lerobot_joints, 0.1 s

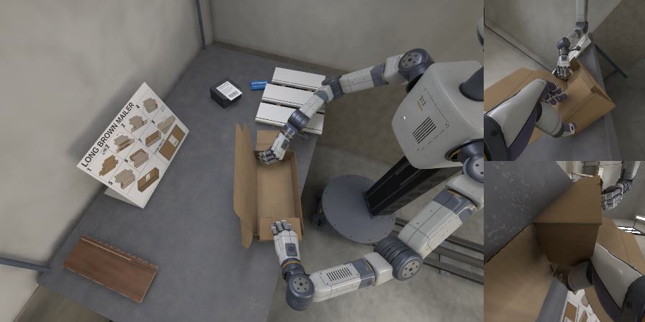R joints 37 30 -49 98 36 -43 -50, 638 -71 29, 76 -8 -64, 11 99 0, 1, tips 15 36 124, 21 51 125, 4 52 124, -13 50 122, -28 50 109. L joints 53 33 -19 47 99 -100 -100, 627 290 91, 17 -44 -88, 16 90 -41, 56, tips 15 -12 125, 21 -82 125, 4 -83 125, -13 -83 121, -28 -85 109. Torso joints 651. Base. Camera 779 490 982, -4 -50 -86, -100 9 0
{"right_j1.pos": 37.3, "right_j2.pos": 30.1, "right_j3.pos": -49.4, "right_j4.pos": 98.1, "right_j5.pos": 36.0, "right_j6.pos": -42.6, "right_j7.pos": -50.1, "right_grip.pos": 1, "right_thumb_x.pos": 14.9, "right_thumb_y.pos": 35.5, "right_thumb_z.pos": 123.9, "right_index_x.pos": 21.2, "right_index_y.pos": 50.8, "right_index_z.pos": 124.8, "right_middle_x.pos": 4.3, "right_middle_y.pos": 52.5, "right_middle_z.pos": 124.3, "right_ring_x.pos": -12.8, "right_ring_y.pos": 49.5, "right_ring_z.pos": 122.0, "right_little_x.pos": -28.1, "right_little_y.pos": 50.1, "right_little_z.pos": 109.2, "left_j1.pos": 53.3, "left_j2.pos": 32.7, "left_j3.pos": -18.9, "left_j4.pos": 47.4, "left_j5.pos": 98.5, "left_j6.pos": -100.1, "left_j7.pos": -100.3, "left_grip.pos": 58, "left_thumb_x.pos": 14.8, "left_thumb_y.pos": -11.9, "left_thumb_z.pos": 124.9, "left_index_x.pos": 21.1, "left_index_y.pos": -82.3, "left_index_z.pos": 125.4, "left_middle_x.pos": 4.5, "left_middle_y.pos": -82.9, "left_middle_z.pos": 125.5, "left_ring_x.pos": -12.5, "left_ring_y.pos": -83.2, "left_ring_z.pos": 121.4, "left_little_x.pos": -27.9, "left_little_y.pos": -85.3, "left_little_z.pos": 109.2, "t1.pos": 651.0, "forward.pos": 0.0, "left.pos": 0.0, "turn_left.pos": 0.0}

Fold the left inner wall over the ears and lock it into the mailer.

{"right_j1.pos": 37.3, "right_j2.pos": 30.3, "right_j3.pos": -49.6, "right_j4.pos": 97.9, "right_j5.pos": 36.9, "right_j6.pos": -42.9, "right_j7.pos": -50.1, "right_grip.pos": 0, "right_thumb_x.pos": 15.5, "right_thumb_y.pos": 40.8, "right_thumb_z.pos": 122.5, "right_index_x.pos": 20.6, "right_index_y.pos": 48.3, "right_index_z.pos": 124.0, "right_middle_x.pos": 4.3, "right_middle_y.pos": 52.6, "right_middle_z.pos": 124.0, "right_ring_x.pos": -12.8, "right_ring_y.pos": 47.4, "right_ring_z.pos": 121.4, "right_little_x.pos": -27.9, "right_little_y.pos": 49.7, "right_little_z.pos": 109.0, "left_j1.pos": 53.4, "left_j2.pos": 32.7, "left_j3.pos": -18.9, "left_j4.pos": 47.3, "left_j5.pos": 98.4, "left_j6.pos": -100.1, "left_j7.pos": -100.4, "left_grip.pos": 57, "left_thumb_x.pos": 14.9, "left_thumb_y.pos": -11.7, "left_thumb_z.pos": 124.9, "left_index_x.pos": 21.4, "left_index_y.pos": -81.0, "left_index_z.pos": 125.4, "left_middle_x.pos": 4.4, "left_middle_y.pos": -82.8, "left_middle_z.pos": 125.5, "left_ring_x.pos": -12.6, "left_ring_y.pos": -83.0, "left_ring_z.pos": 121.4, "left_little_x.pos": -27.9, "left_little_y.pos": -86.1, "left_little_z.pos": 109.5, "t1.pos": 650.7, "forward.pos": 0.0, "left.pos": 0.0, "turn_left.pos": 0.0}
